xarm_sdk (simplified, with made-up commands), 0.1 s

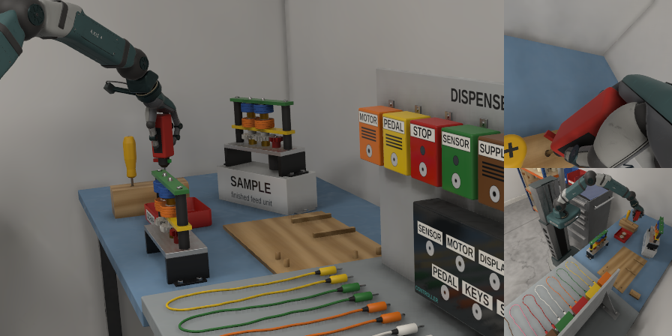R 623 440 995, -2 4 -100, 84 55 1, 36, tips 16 21 124, 20 71 125, 4 73 125. Base. Camera 59 -1483 1320, 38 90 -20, 92 -40 -6
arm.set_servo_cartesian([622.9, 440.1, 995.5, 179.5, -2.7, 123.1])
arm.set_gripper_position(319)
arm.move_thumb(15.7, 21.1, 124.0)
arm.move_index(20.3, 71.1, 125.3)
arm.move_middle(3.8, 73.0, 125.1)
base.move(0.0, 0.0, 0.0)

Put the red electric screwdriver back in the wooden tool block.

arm.set_servo_cartesian([622.0, 440.2, 981.3, 179.5, -2.7, 123.2])
arm.set_gripper_position(188)
arm.move_thumb(16.7, 50.1, 115.0)
arm.move_index(20.3, 51.1, 119.3)
arm.move_middle(3.8, 63.0, 122.1)
